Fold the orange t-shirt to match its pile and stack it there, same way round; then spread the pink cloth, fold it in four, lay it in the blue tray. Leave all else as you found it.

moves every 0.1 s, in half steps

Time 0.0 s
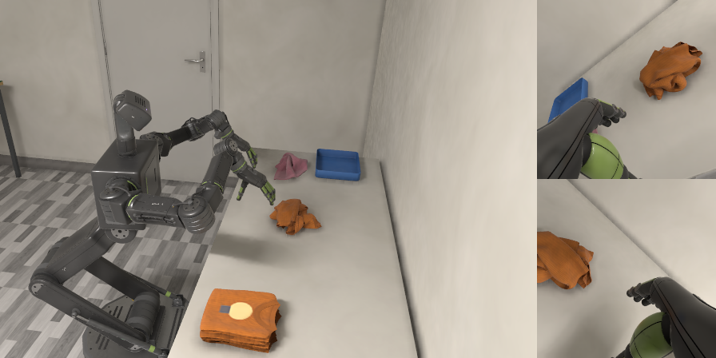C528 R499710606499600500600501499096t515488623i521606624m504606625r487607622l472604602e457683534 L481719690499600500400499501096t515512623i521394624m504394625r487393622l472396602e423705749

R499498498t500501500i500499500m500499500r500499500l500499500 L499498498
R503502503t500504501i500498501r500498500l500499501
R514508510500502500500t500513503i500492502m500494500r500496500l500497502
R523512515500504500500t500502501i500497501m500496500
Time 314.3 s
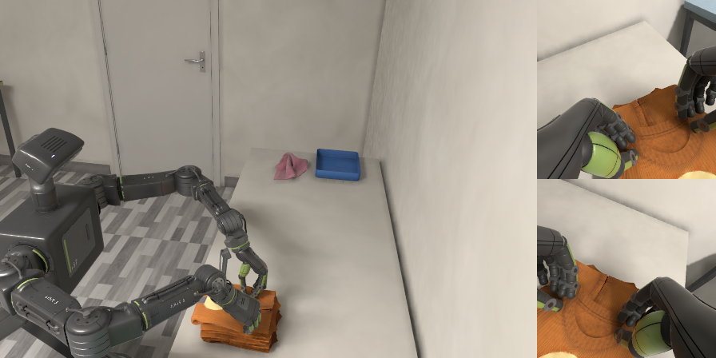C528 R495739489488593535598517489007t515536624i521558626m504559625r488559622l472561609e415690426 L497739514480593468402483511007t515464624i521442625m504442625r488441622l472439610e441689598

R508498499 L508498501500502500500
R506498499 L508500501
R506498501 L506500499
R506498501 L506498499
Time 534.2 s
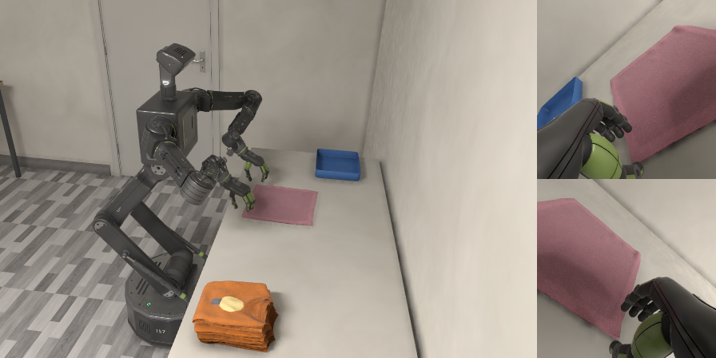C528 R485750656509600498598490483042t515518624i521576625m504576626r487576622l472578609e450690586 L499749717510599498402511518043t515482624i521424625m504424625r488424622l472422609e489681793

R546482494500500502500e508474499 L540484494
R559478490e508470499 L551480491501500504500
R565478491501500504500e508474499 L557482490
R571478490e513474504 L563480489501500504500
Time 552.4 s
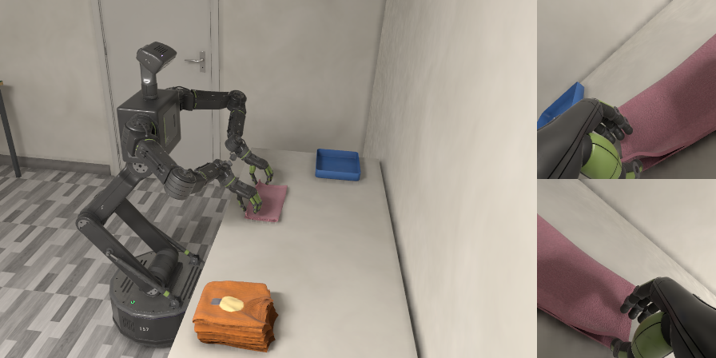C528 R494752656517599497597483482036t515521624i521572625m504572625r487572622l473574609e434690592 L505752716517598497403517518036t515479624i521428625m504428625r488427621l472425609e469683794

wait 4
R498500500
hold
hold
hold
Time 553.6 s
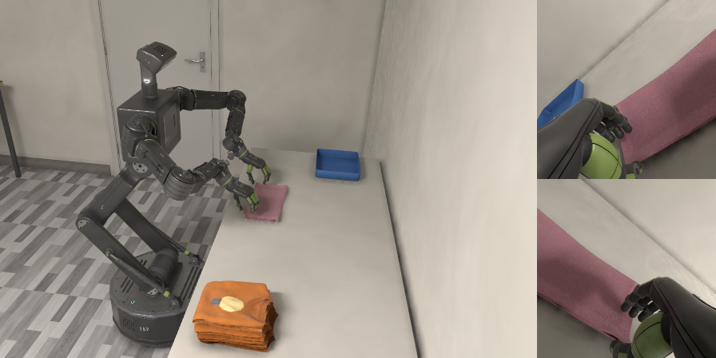C528 R490752657515599498597485483041t514519624i521575625m504575625r487576622l472578609e434690591 L500752716515599497403515518042t515481624i521425625m504425625r487424621l472422609e469683795

R488486500499492506500 L486486502503506504500
R495480497501486504500 L494480501503512506500e498476512
R497474494501484504500e488470484 L496474501501514506500e498468512
R497468494501484504500 L496468501501514504500
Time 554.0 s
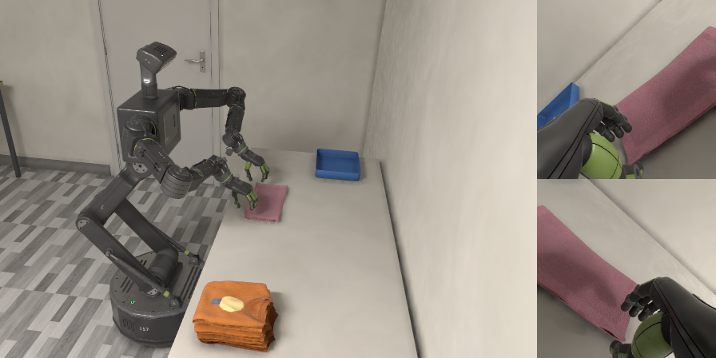C528 R488748657512599499599488491042t514519624i521576625m504576625r487576622l472578609e432686589 L499748717511599498404511525043t515482624i521424625m504424625r487424621l472422609e468678797

R497462492501484504500 L498464498501516504500
R499460490501486504500 L498462498501514506500
R499462490501488504500 L498462498501512504500
R499466490501490504500 L500464498500510502500
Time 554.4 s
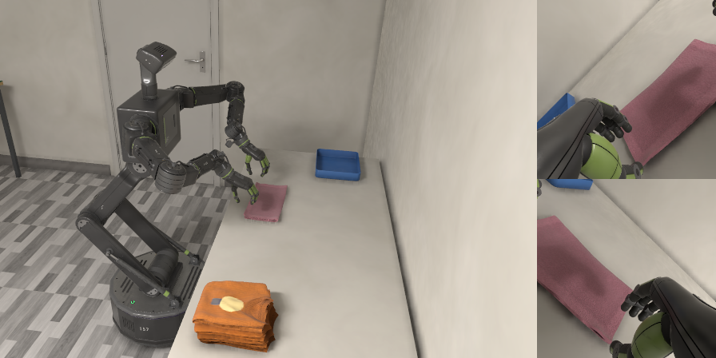C528 R488741655508600500600492502042t514519624i521576625m504576625r487576622l472578609e428680585 L498741716507600497407508535043t515482624i521424625m504424625r487424621l472422609e467672800

R499478494500494502500 L500478500
hold
L498498500500500500500
R498498500
B501500500
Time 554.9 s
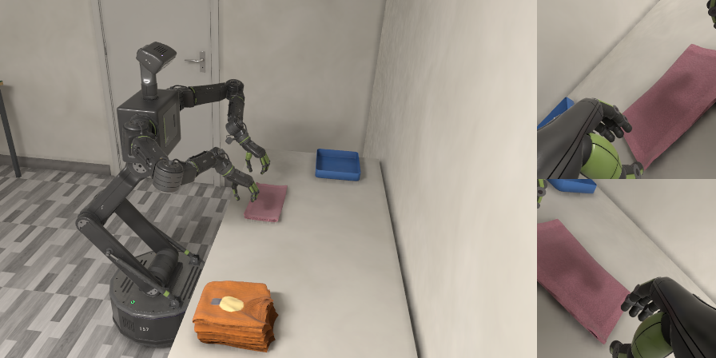C528 R488738654507600500600493505042t514519624i521576625m504576625r487576622l472578609e426678584 L498738716507600497407507537043t515482624i521424625m504424625r487424621l472422609e466671801

B508502500
B521506500
B532509499
L511506505500500502500 B536509499
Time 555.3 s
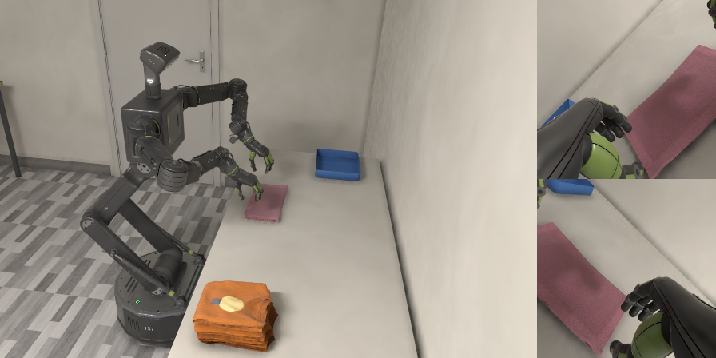C528 R495737655508600501600492504042t514519624i521576625m504576625r487576622l472578609e434678585 L505737717507600497408508537043t515482624i521424625m504424625r487424621l472422609e475671802

R508502503 B531508499
B518505500
hold
L482488499
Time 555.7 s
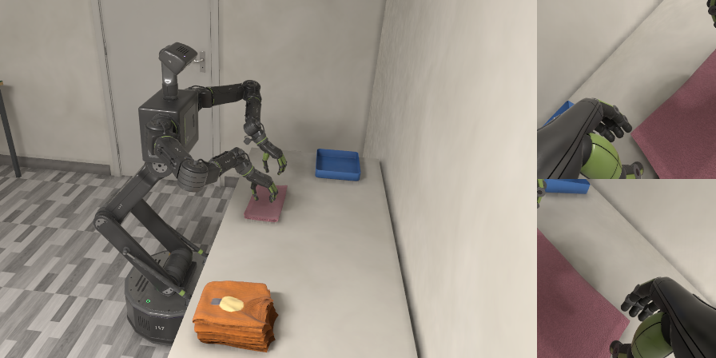C528 R506738656507600500600493504042t514519624i521576625m504576625r487576622l472578609e444678586 L517739718506600497407506537043t515482624i521424625m504424625r487424621l472422609e484670803

hold
hold
hold
hold
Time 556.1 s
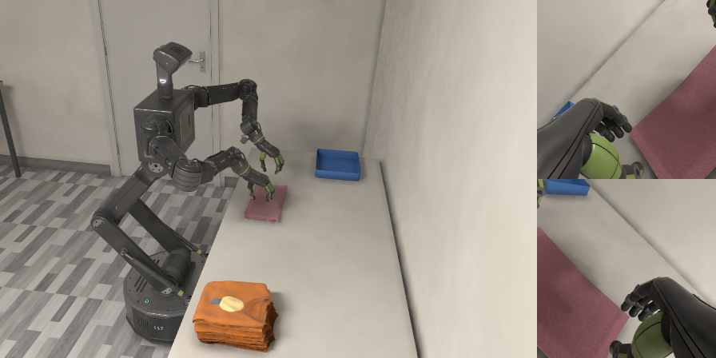C528 R504738656507600500600492504042t514519624i521576625m504576625r487576622l472578609e443678586 L515738718507600498407507537043t515482624i521424625m504424625r487424621l472422609e483671802

hold
hold
hold
R498498500500498500500 L496498499500502500500
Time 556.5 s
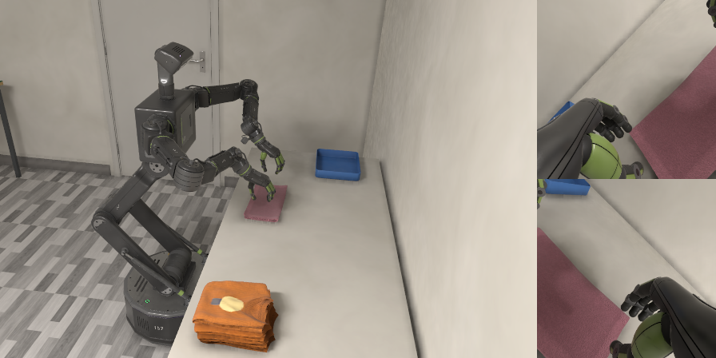C528 R505738656507600500600493504042t514519624i521576625m504576625r487576622l472578609e443678586 L515738718506600497407507537043t515482624i521424625m504424625r487424621l472422609e484670803

R503500495500492500500 L491498491500510500500
R505500491500484500500t501499500 L482498484502518502500
R506498487500480500500 L473498480502522502500
R506498487500478500500 L468498476500524502500
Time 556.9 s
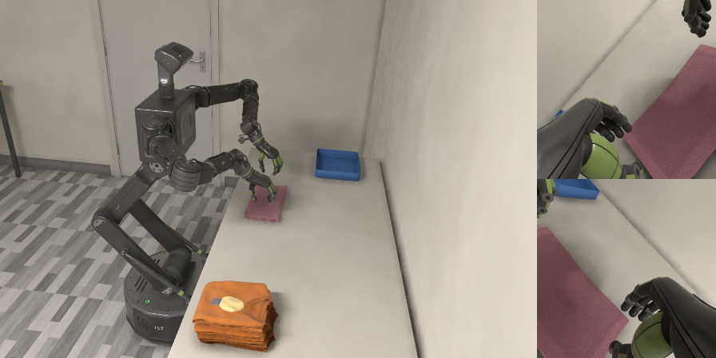C528 R506738654507600501599493515043t515518624i521576625m504576625r487576622l472578609e440677584 L512738715505600498412506548043t515482624i521424625m504424625r487424621l472422609e484670802

R506500487500476500500 L468498474500528502500
R506500487500474500500 L470498470502530502500t500501500
R508502487500472500500 L471498468502530502500
R508502487500470500500 L473498465502532502500e511484478
